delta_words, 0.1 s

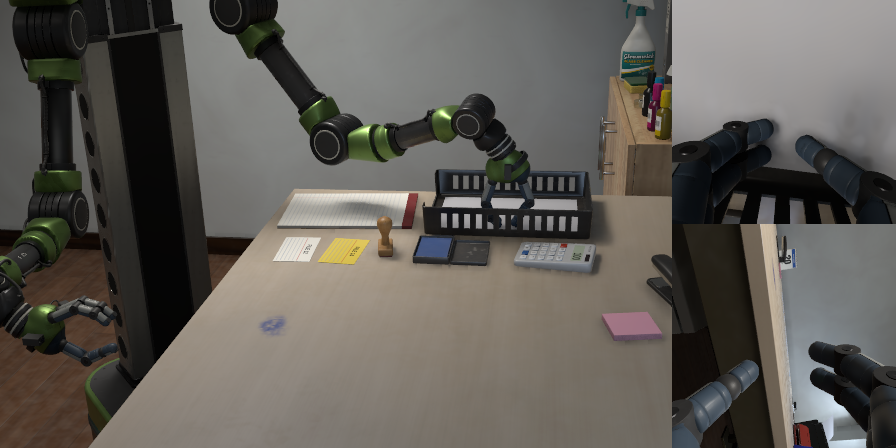R -430 699 1347, 98 0 -21, 0 -100 0, 39, tips 0 -29 146, 12 28 147, -12 28 147. L 322 693 1762, -1 100 0, 99 1 -17, 17, tips 0 18 146, 12 -17 147, -12 -17 147. Camera 714, -2 36 93, 100 6 0

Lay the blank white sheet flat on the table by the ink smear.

R right 0 open 1t500500501i500500500m500500500 L left 1 down 5 tipaway 0 open 1t500501500i500500500m500500500
